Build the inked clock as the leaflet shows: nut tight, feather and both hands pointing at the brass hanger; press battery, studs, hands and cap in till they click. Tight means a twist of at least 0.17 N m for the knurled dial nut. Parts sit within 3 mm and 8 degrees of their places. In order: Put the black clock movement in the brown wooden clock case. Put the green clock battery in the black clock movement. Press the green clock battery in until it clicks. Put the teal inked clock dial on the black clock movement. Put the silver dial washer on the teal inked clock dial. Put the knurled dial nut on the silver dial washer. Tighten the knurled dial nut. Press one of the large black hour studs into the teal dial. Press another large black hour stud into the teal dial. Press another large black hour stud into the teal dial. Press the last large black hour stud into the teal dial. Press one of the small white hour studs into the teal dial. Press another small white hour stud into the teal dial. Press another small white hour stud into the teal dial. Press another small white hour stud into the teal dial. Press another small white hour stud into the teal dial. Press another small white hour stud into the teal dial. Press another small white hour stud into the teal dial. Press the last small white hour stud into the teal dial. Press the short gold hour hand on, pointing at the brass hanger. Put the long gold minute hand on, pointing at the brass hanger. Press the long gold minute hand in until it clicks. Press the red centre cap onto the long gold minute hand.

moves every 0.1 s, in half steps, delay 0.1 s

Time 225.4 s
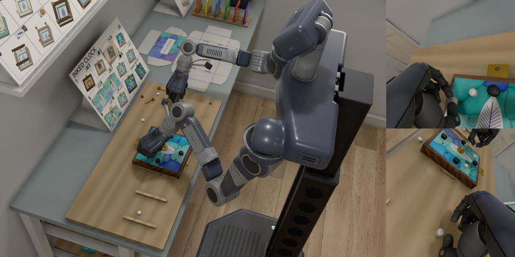C548 R507819576500600500462500407012t517528607i517566607m506543574r490540566l479539559e589772591 L482814499500600500592500538002t517466607i519443609m507455563r490457556l478458551e546797449

hold
R501512497 L502508496
R502524496 L502518496
R502530496 L502520496
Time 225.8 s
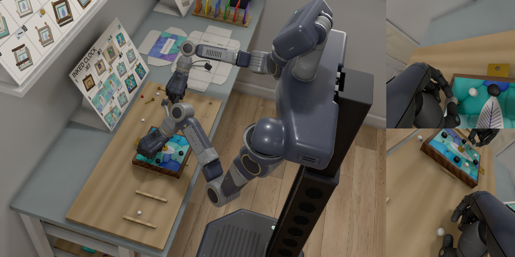C548 R507821576500600500462500408012t517528607i517566607m506543574r490540566l479539559e589772591 L482816498500600500592500538002t517466607i519443609m507455563r490457556l478458551e547797449

R501530497 L501514497500500500500
R501526497 L501512497
R502518499 L502510499
R503510498 L503506498
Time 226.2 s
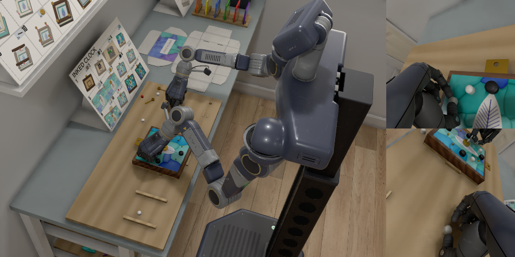C548 R507828576500600500462500407012t517528607i517566607m506543574r490540566l479539559e588775589 L482819498500600500592500538002t517466607i519443609m507455563r490457556l478458551e548797448

hold
hold
Lt501492496i501509495
Rt500504500i500496501 Lt501491495i501510494
